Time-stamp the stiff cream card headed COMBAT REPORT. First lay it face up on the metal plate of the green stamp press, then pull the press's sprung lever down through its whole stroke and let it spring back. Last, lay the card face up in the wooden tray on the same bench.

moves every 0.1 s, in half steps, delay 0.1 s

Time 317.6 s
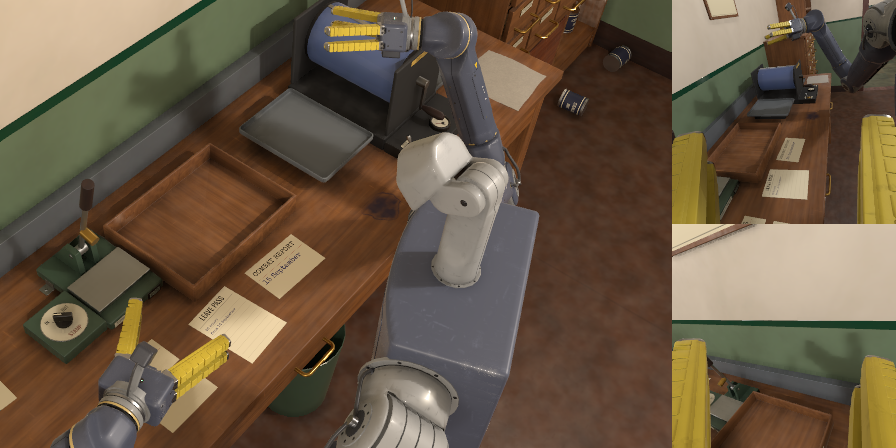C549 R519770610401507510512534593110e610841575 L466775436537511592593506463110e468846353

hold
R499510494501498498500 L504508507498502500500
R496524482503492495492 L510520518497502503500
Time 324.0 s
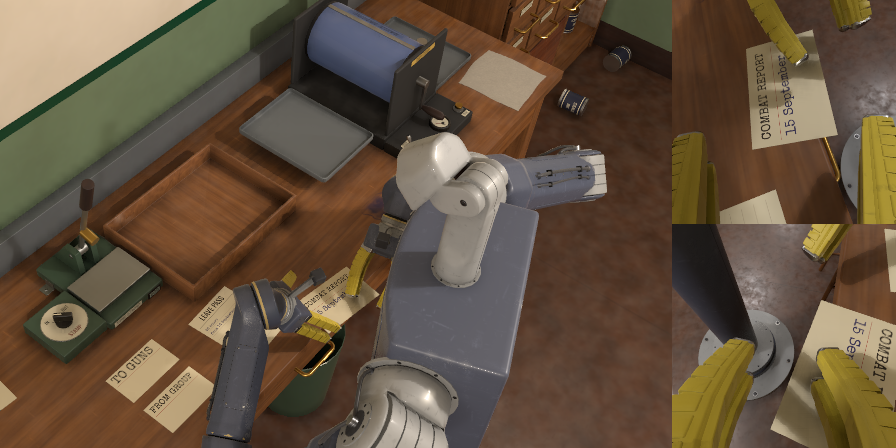C549 R547878526470568433412507546050e650817564 L517873517544572554565517426110e482861405

R522514499 L530518530505496505500
R508512500 L526514525505496505500
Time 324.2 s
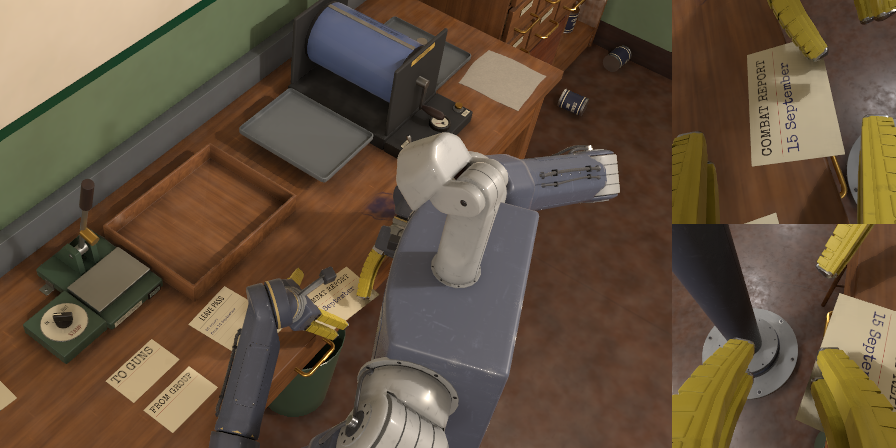C549 R554879526470568433412507546050e654814561 L521876522540572557566521428110e483861408

R498510500 L513510513
R498510500
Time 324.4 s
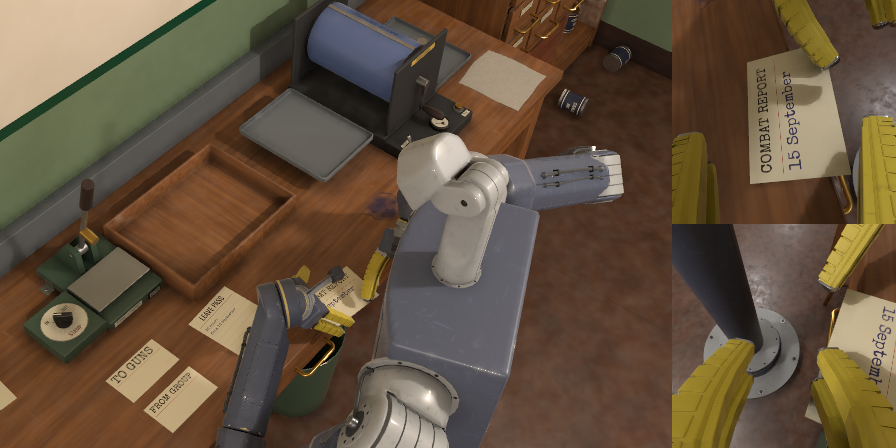C549 R555881526470568433412507546050e654814560 L524877525538571559567523429110e486862410

R500506500 L500500500
hold
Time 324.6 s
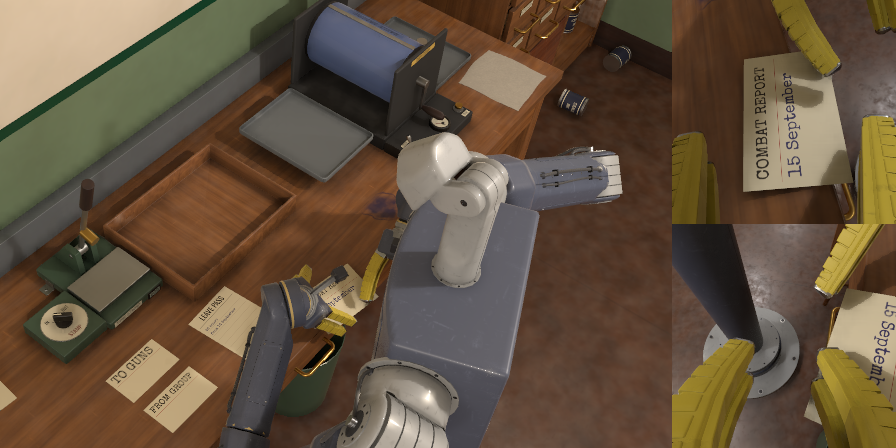C549 R554882526470568433412507546050e654815560 L525878525537571559567524430110e486863410

hold
hold
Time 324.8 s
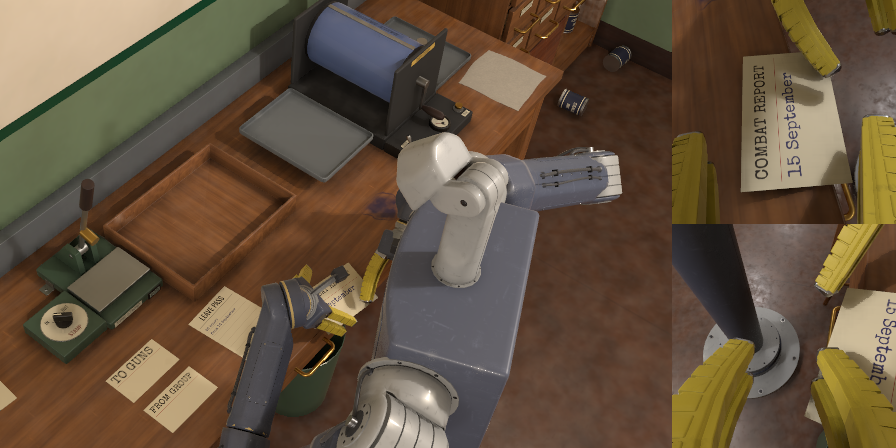C549 R555882526470568433412507546050e654815560 L525878525537571560567524430110e487863410

hold
L503512497506500509500
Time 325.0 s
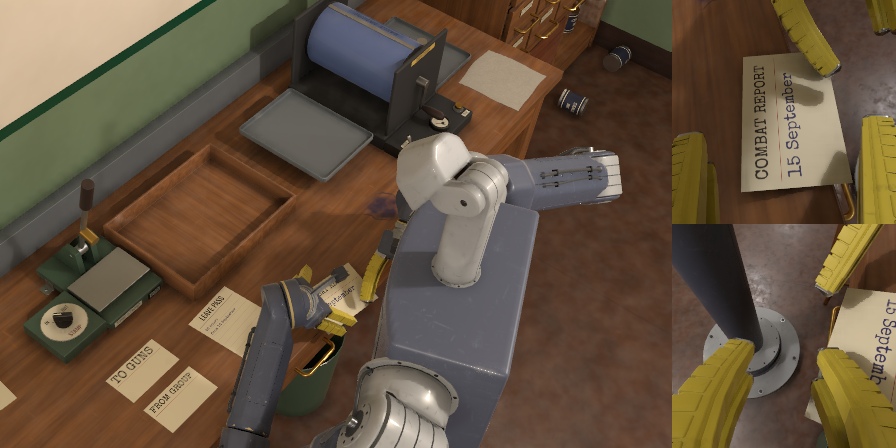C549 R555882526470568433412507546050e654815560 L525878525537571560567524430110e487863410

L508524492512500516500e502506475
L505530495509498512500e501506477
